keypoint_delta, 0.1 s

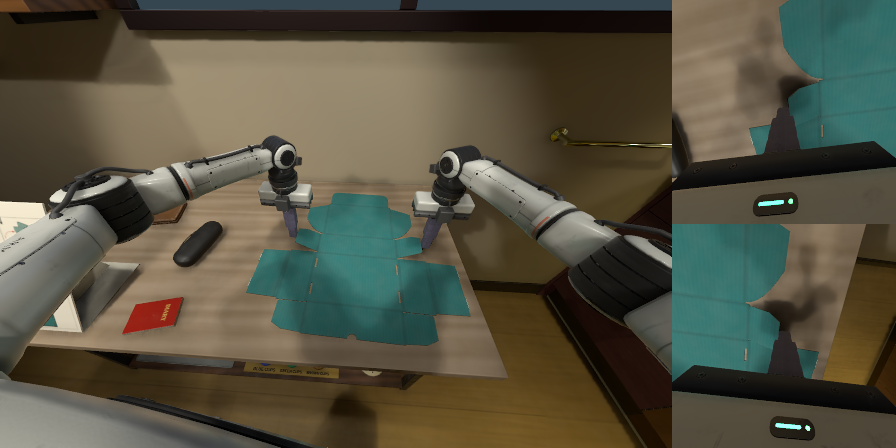R 260 497 422, 1 100 0, 99 -1 -11, 0. L -129 498 465, -1 100 0, 99 1 -11, 0. Base. Head 12 45. Camera 546, 0 71 71, 100 0 0

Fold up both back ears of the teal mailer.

R514523498498500501498501501 L487523501501500500501500500 B500500500 E500500
